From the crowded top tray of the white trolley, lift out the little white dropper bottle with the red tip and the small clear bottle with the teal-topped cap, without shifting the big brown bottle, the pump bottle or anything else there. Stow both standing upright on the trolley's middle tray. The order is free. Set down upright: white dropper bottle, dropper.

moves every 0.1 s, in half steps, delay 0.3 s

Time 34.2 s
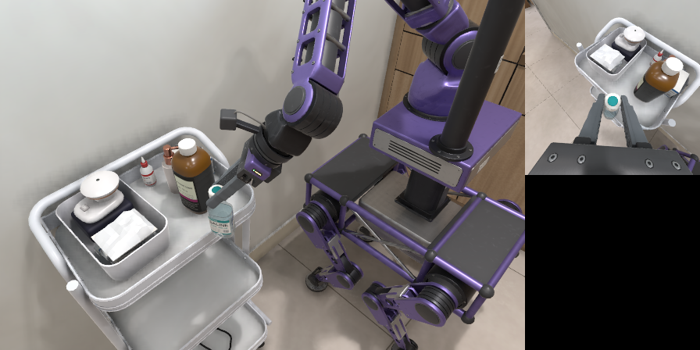C544 R475621363434574509513500599028e543532431

R502606499499506502500
R502608499499506504500
R504606499501506504500
R505606497501506504500
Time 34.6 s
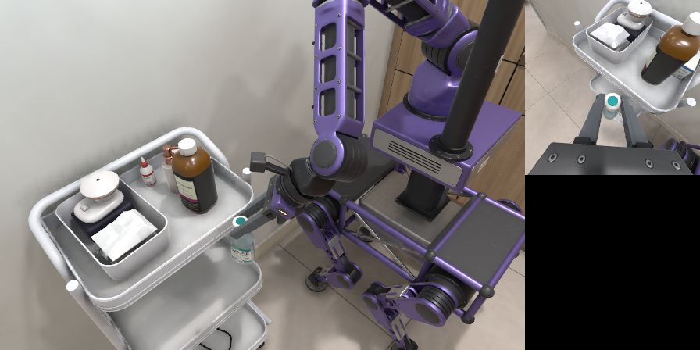C544 R484640358432573512517499599028e538541421

R504604499501506504500
R504606499501506502500
R504606499501506502500
R502606501501506504500
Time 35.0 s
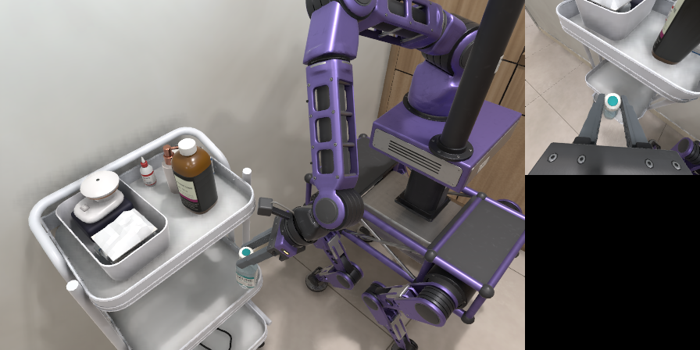C544 R485663358431570516522500598028e533556411

R494600505500506506500
R483590514500506506500
R467572528502504507500
R451550538502502509500
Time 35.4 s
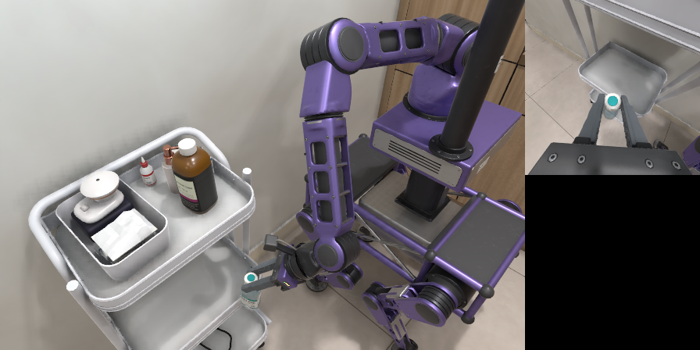C544 R485687358430568520526499596028e531575403

R441526543502502509500
R437510544503500509500
R439506543502500507500
R444512540
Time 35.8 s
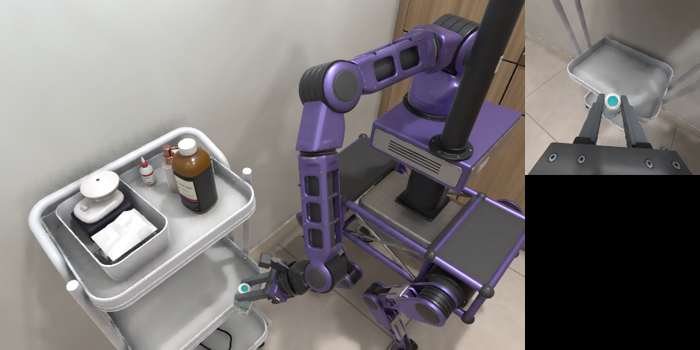C544 R478703363426564523530500596028e530590401

R458524529499500496500
R470536518497498489500
R476538510494500484500
R479532506492500479500
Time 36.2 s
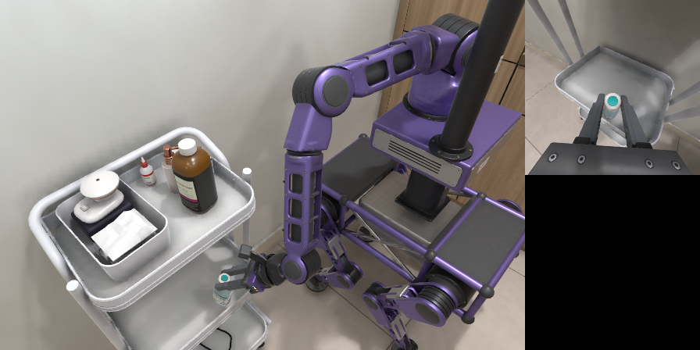C544 R465705373424560524530500595028e527594405

R484528506493500481500
R486524504494500486500
R493518502497500491500
R498512501
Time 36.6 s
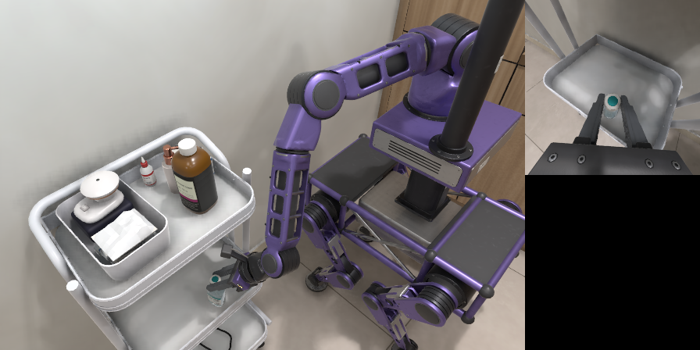C544 R459713376431569522530500595028e524599411

R500506500
hold
hold
R500500500
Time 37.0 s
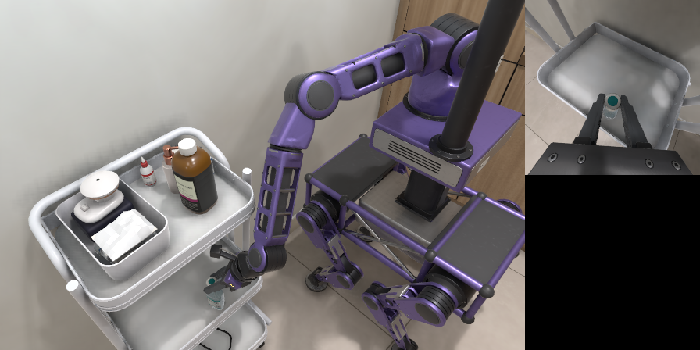C544 R458717376437575520530500595028e523601414

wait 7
R500502500500500500526
R500504500500498500500
hold
R502502501
R512502495500500500500
R526500489500500500523
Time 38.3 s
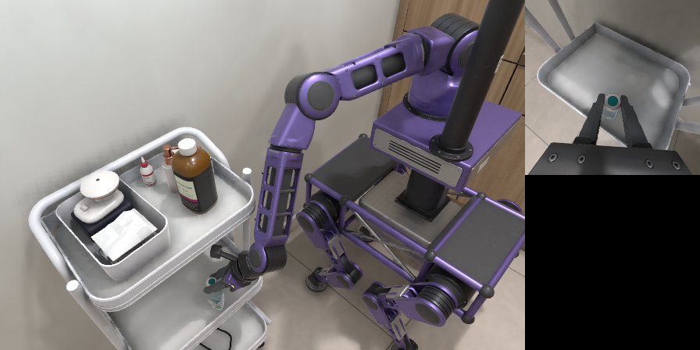C544 R458717376436575520530500596028e523601414

R550494479
R569490470
R586488463500500500496
R590480462500502500493
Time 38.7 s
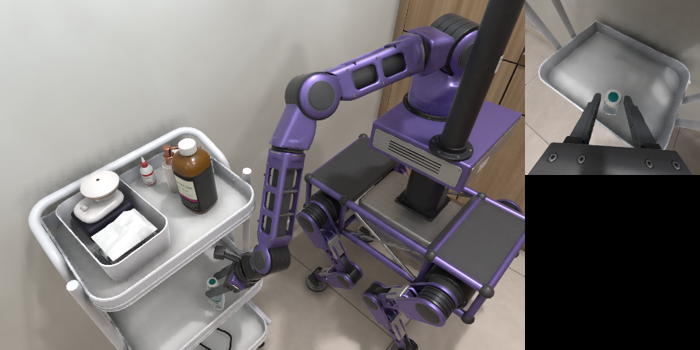C544 R460717375436575520529500596050e524601413

R585462465
R571440471
R546418478501502498500
R523404486501504498500
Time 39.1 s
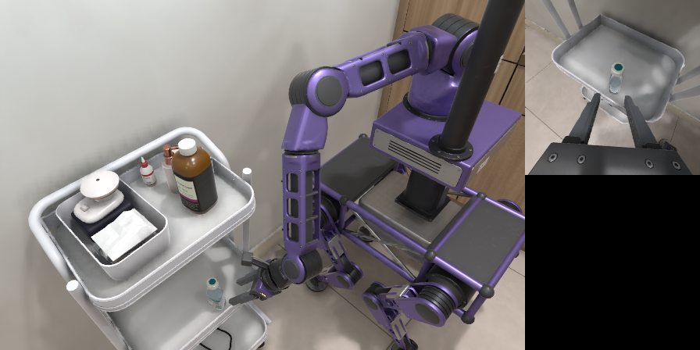C544 R478714368436574519530500596044e526595407

R506398493502506501500
R497396497502506501497
R494396498
R494396498500504500500
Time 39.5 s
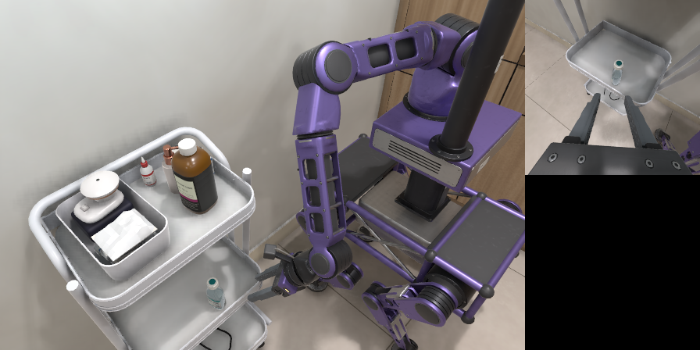C544 R489698363437575520531501595044e528581406

R492398498500504500500
R495398496501504498500
R494396498500506500500
R495394496
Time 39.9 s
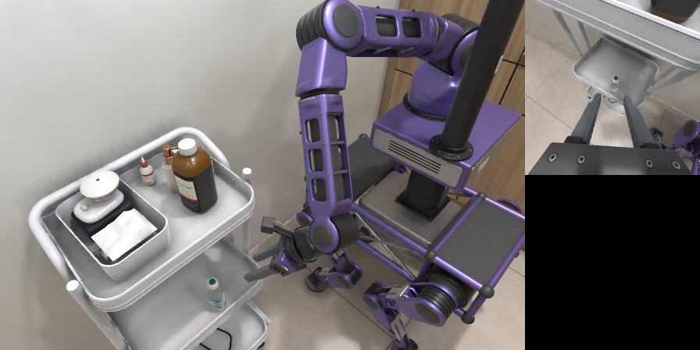C544 R488675362437574523534500594041e530565411

R495396496502504501500
R494396498502504501497
R494398498500504500500
R492394498500506500500
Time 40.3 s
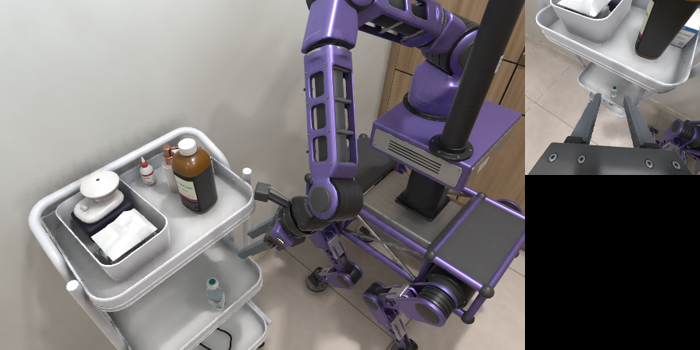C544 R487652361438575524537501593041e534550416

R489398501
R486402506501504498500
R473406521501506498500
R458418538
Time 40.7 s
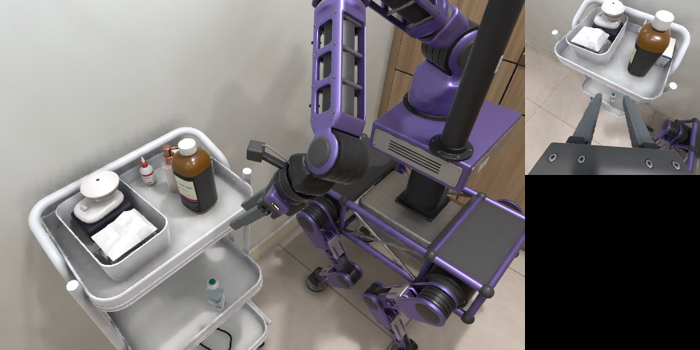C544 R486629361439575526540500592038e540539420

R444440554499504498500
R435462566499504498500
R429484571499504498500
R428494573499502498500e484506547
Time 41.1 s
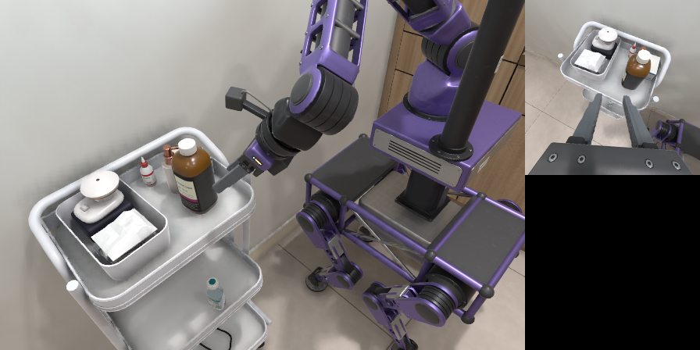C544 R480609365441576528543500590038e544532426

R430500575497502497500
R427500578497502497500
R428502575499502496500
R431506571499502496500
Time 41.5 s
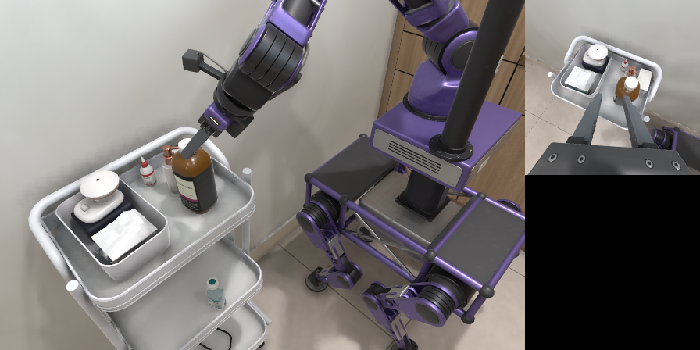C544 R467603378443577529545500589038e543531436

R437524565495502494500
R444540556494502492500
R458552538495502490500
R473552521496500493500
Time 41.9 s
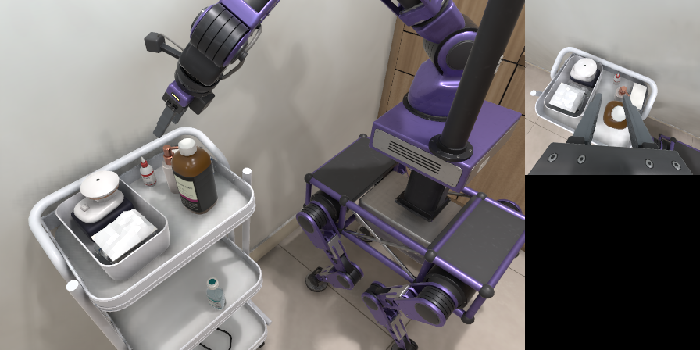C544 R449604397447580529547499588038e539534445

R485538508497500495500
R493524504499500498500
hold
R499504502498500499500
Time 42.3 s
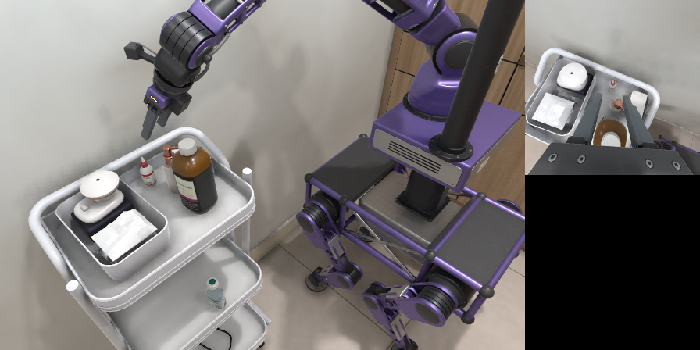C544 R440614406453584526548500588038e533541449

hold
R500500500500500500500
hold
hold
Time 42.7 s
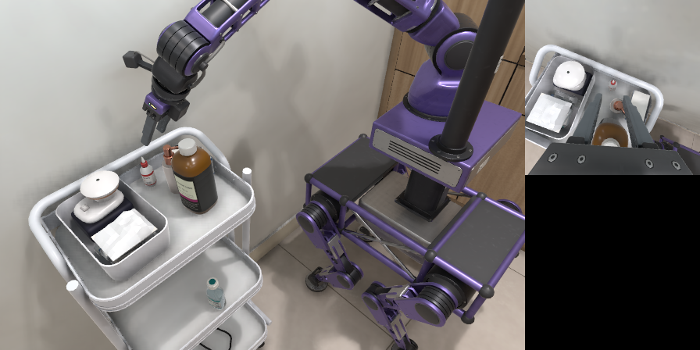C544 R439618406454585525548500588038e531543449

R496504501500504500500
R491510502500510500496
R482524503499518498500
R475536507499522498500
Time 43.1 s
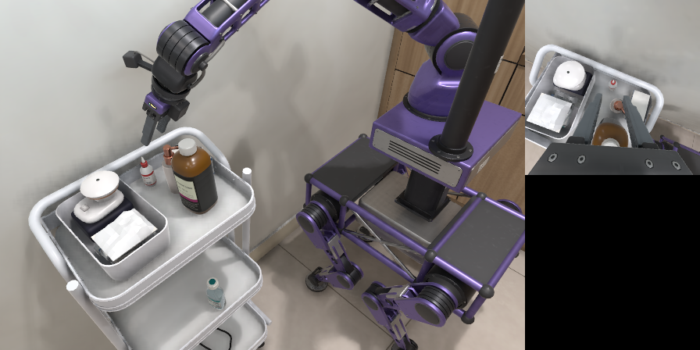C544 R439618406454585525548500588038e531543449

R472544510500516500500
R475546515500508500500
R476546518
R476548518
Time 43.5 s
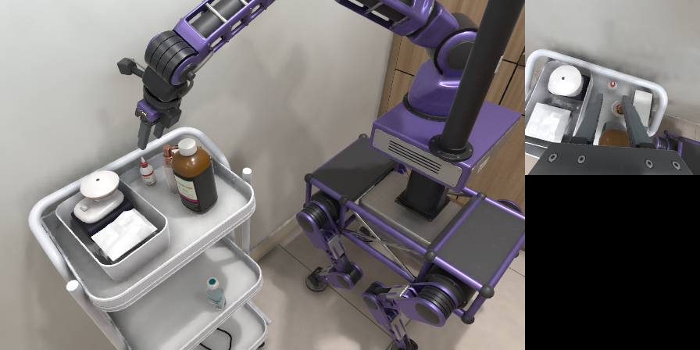C544 R436622407458586530558500582034e528549445

R478548517
R478546517
R481540515
R484534512
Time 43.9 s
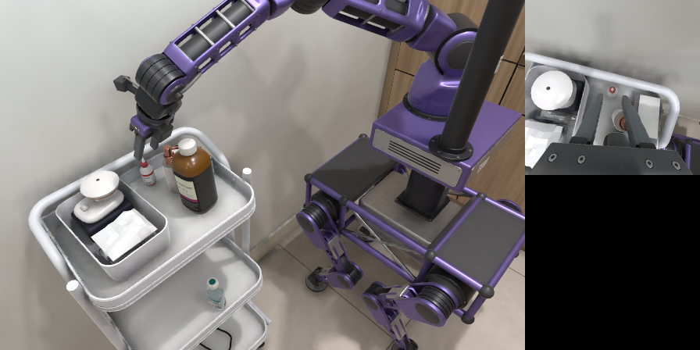C544 R430633411460586531561500579034e524557443

R487524509
R493516504
hold
R500502500
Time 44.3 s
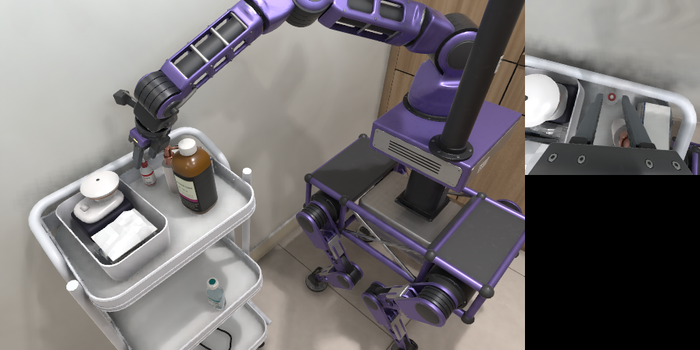C544 R426642414460586531561500579034e521563443

R500500500500500500465
hold
hold
hold
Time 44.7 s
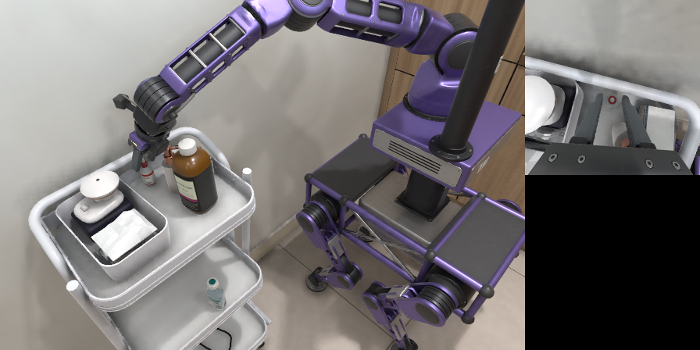C544 R425644414459586531561500580034e521565443

R500498500
R503490497
R506478495
R509466492
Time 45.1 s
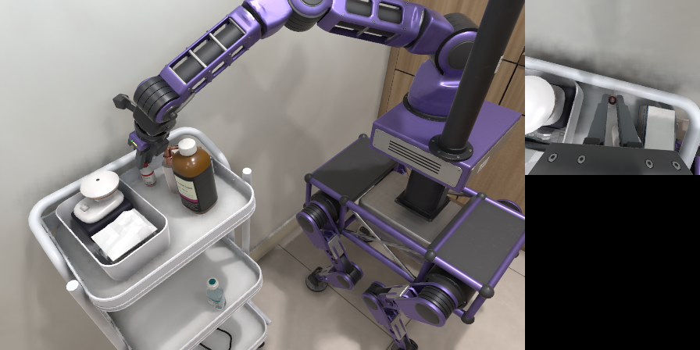C544 R425644414459586531561500579014e521565443

R510460488
R510456488
R509456490
R508466494
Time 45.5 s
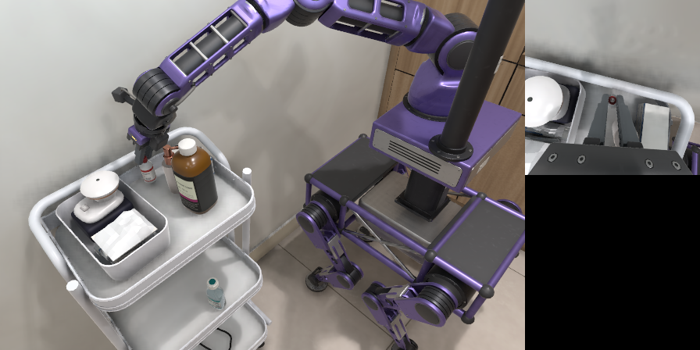C544 R426638413459586531561500579014e522562443

R506478495
R501488498
hold
hold
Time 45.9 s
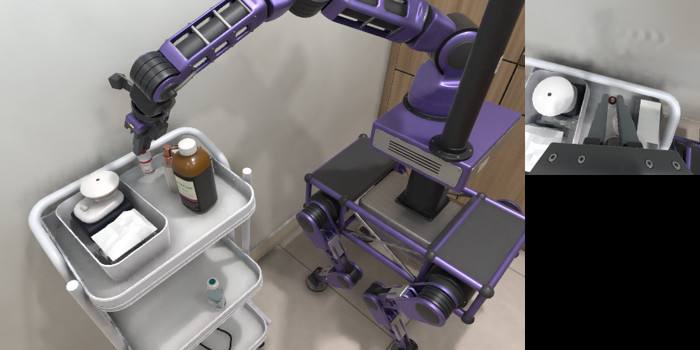C544 R428631411459586531561500580014e523558443

hold
R501484498
R503468490499500502500
R514458467501498502500
R528462441503496503500
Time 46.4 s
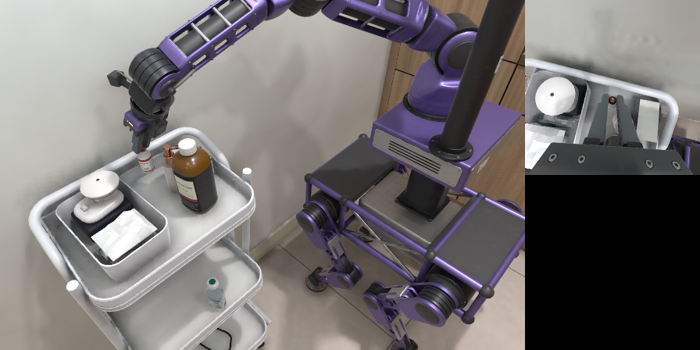C544 R428629411460586531561500579014e524557443

R542474423505494506500
R548490414505494506500
R551500411505494506500
R554502410503494505500
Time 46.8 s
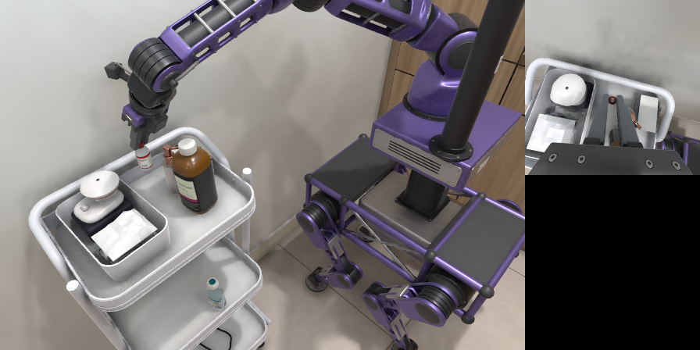C544 R431621404457585531559500580014e526553439

R554502410503494505500
R554502410503494505500
R553504407505494506500
R553504407505494506500
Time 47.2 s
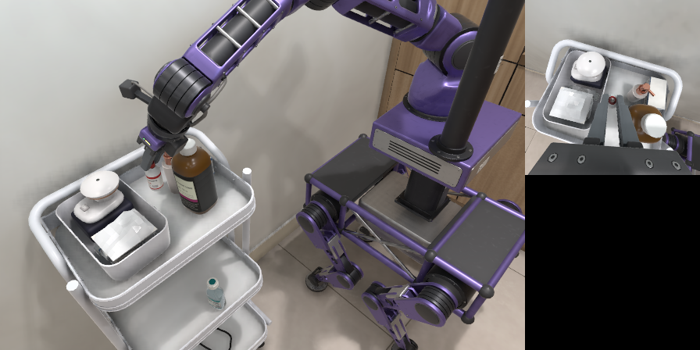C544 R442620385452582532556500583014e529550430

R552510409503496505500
R551514413502494507500
R556532423504492507500
R560550437503492505500e509522461
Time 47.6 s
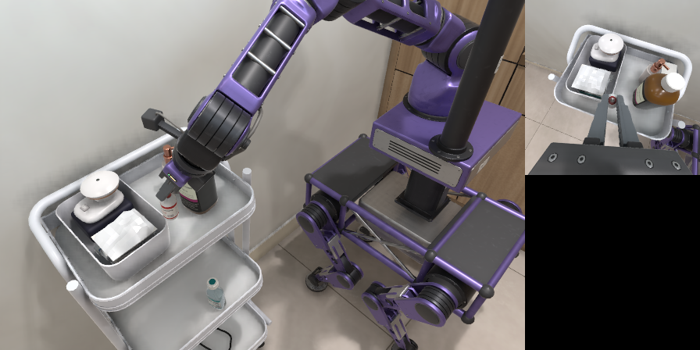C544 R453621367448579532552500585014e533551417

R558570465501492502500
R552586494501492502500
R545594516501494502500
R540596528500494500500
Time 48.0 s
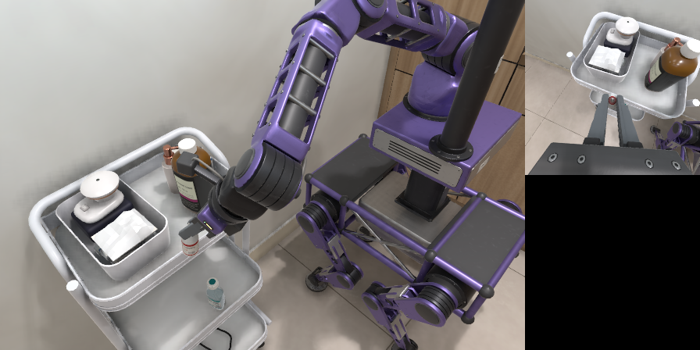C544 R466628348442575531547500588014e537555406

R536596534500494500500
R538594534500496500500
R538594534500496500500
R536592534500494500500
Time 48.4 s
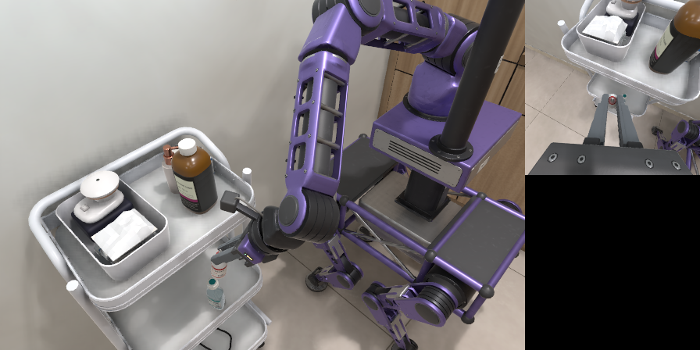C544 R475645348439574529543500590014e535558406

R538594534501494498500
R538594532500494500500
R537592532500494500500
R536594534500494500500
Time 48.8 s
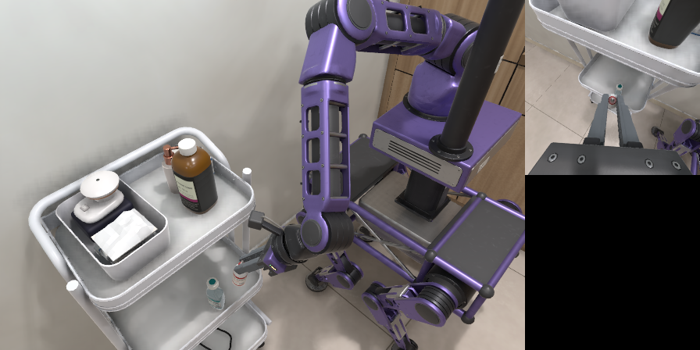C544 R484668357437573526539501592014e533563407

R536592534500496500500
R536594534500496500500
R526590539501494502500
R512582543
